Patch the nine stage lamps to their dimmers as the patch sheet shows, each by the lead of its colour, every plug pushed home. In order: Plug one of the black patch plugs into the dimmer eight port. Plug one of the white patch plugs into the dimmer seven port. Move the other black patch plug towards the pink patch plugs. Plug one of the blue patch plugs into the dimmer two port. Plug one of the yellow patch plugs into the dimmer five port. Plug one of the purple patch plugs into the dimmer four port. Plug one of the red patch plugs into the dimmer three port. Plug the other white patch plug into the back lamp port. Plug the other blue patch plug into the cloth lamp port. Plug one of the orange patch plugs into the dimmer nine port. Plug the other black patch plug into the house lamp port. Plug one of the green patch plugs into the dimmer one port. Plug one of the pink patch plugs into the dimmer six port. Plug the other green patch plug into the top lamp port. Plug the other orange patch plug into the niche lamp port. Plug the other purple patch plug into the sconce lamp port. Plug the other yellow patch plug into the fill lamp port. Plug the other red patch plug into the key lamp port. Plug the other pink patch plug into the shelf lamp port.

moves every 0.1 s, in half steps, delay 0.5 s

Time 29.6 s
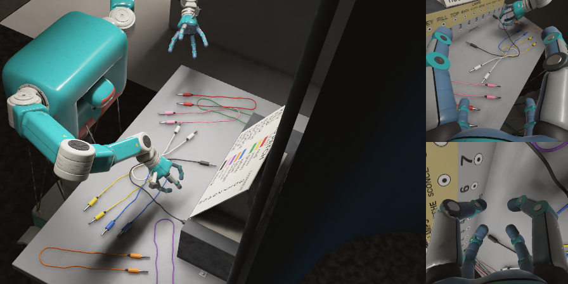C548 R511850513560580498443544569040t500473623i527500623m500527623r473500623e444770465 L514804637503539408457418464126t500573623i573500623m500427623r427500623e451765721

R501496588506460496500e528500536
R504498587507460494500e530508537
R504502587507460494500e531512540
R505508585508462491500e531518540
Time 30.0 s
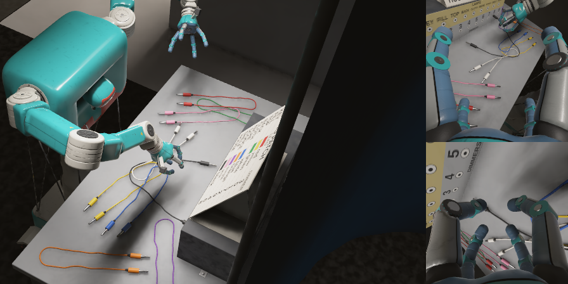C548 R511849535554582519422540548040t500473623i527500623m500527623r473500623e450767473 L514804637504539408457418464126t500573623i573500623m500427623r427500623e451765721

R507512584509462489500e530524541
R508518578508464486500e529534539
R509524569508468486500e528544536
R510530552506480492500
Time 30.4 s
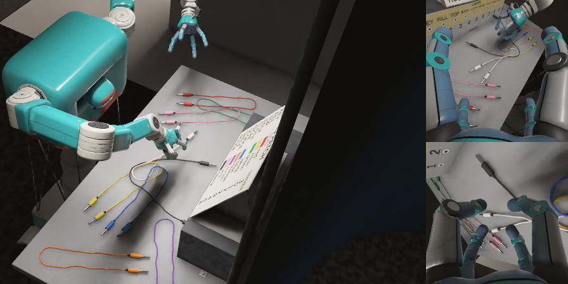C548 R511849552549579536413541527040t500473623i527500623m500527623r473500623e456768481 L514804637504539408457418464126t500573623i573500623m500427623r427500623e451765721

R509530534503492497500
R505518518
hold
hold
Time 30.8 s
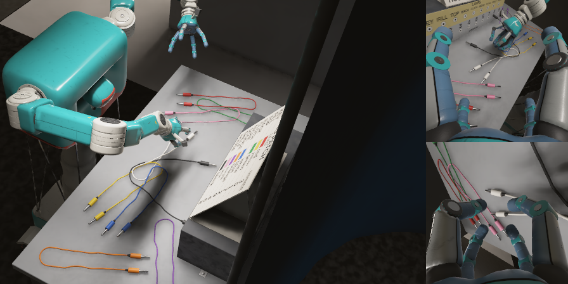C548 R513853570543573553412548505040t500473623i527500623m500527623r473500623e463775490 L514804637504539408457418464126t500573623i573500623m500427623r427500623e451765721

hold
R518512523
R537532545
R539548550498502499500
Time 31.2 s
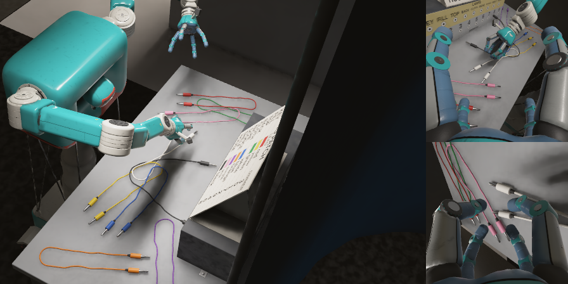C548 R515858577541571558413550501040t500473623i527500623m500527623r473500623e465780493 L514804637504539408457418464126t500573623i573500623m500427623r427500623e451765721

R531554540
R518548523
R509536510
R503518503
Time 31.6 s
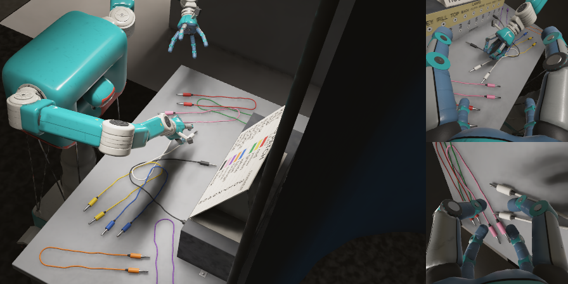C548 R518861580541571558413550501040t500473623i527500623m500527623r473500623e468782500 L514804637504539408457418464126t500573623i573500623m500427623r427500623e451765721

hold
R499496502
hold
hold
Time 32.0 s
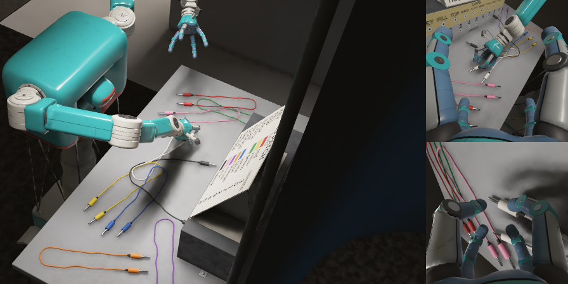C548 R524873587542571557413550501040t500473623i527500623m500527623r473500623e470791509 L514804637504539408457418464126t500573623i573500623m500427623r427500623e451765721

R498498499500502500500
R499500497500504500500
hold
hold
